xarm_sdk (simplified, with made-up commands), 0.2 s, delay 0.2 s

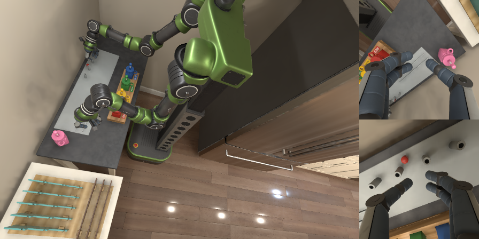R 627 -226 938, 0 -6 -100, -32 -95 5, 22, tips 0 -20 146, 12 19 147, -12 19 147. L 418 350 1153, -1 0 -100, 77 64 0, 22, tips 0 21 145, 12 -19 146, -12 -19 147. Base. Camera 213 655 2012, -24 -46 -85, -94 -13 33
right.set_servo_cartesian([626.7, -226.1, 937.6, 176.9, -1.0, -18.5])
right.set_gripper_position(150)
right.move_thumb(0.0, -20.3, 145.7)
right.move_index(11.5, 19.2, 146.9)
right.move_middle(-11.5, 19.1, 146.7)
left.set_servo_cartesian([418.5, 349.7, 1153.2, -179.9, -0.3, 129.9])
left.set_gripper_position(151)
left.move_thumb(0.0, 20.5, 145.4)
left.move_index(11.5, -19.2, 146.4)
left.move_middle(-11.5, -18.8, 146.8)
base.move(0.0, 0.0, 0.0)

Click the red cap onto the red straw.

right.set_servo_cartesian([659.4, -207.0, 927.6, 176.3, 0.2, -59.4])
right.move_thumb(0.0, -20.4, 145.6)
right.move_index(11.5, 19.6, 147.4)
right.move_middle(-11.5, 19.3, 146.9)
left.set_servo_cartesian([418.0, 349.7, 1153.3, -179.9, -0.3, 129.9])
left.move_thumb(0.0, 20.6, 145.4)
left.move_index(11.5, -19.6, 146.3)
left.move_middle(-11.5, -18.7, 146.9)
base.move(-0.1, 0.1, 0.0)
